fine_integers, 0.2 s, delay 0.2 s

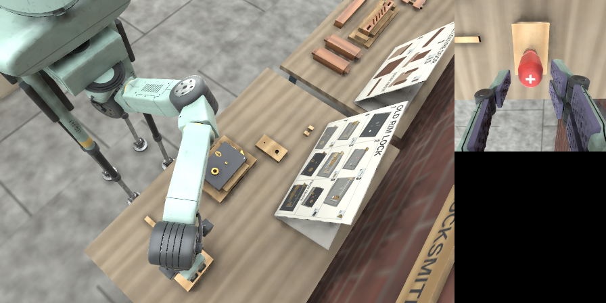R 746 -224 195, 0 -3 -100, 100 -3 0, 48. Base. Camera 847 -228 930, -26 36 -90, 78 63 3
74577,-22422,19518,22365,21807,-289,4778,0,0,0

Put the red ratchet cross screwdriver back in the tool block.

71116,-20819,23846,19918,19326,1765,4779,-9,12,1
